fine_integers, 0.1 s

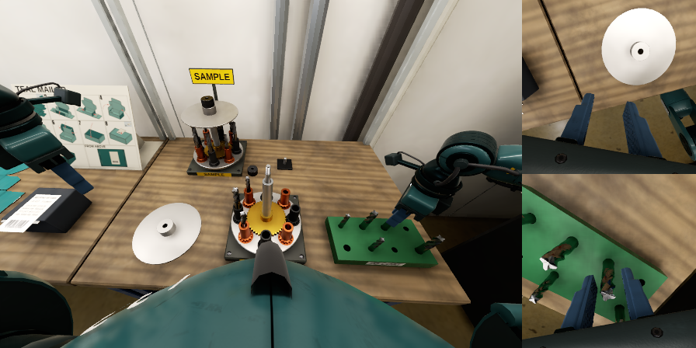R 353 -331 91, 0 0 -100, 71 -70 0, 30. L 319 371 230, 0 0 -100, -50 -87 0, 36. Base. Camera 110 3 487, 69 3 -72, 4 -100 0
35289,-33132,9081,-28940,-12145,-33,3036,31943,37097,23039,30317,-8083,68,3575,0,0,0

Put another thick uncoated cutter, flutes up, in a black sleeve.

35292,-33128,9094,-28940,-12147,-37,36,31960,37109,23052,30317,-8081,68,3575,3,-1,0
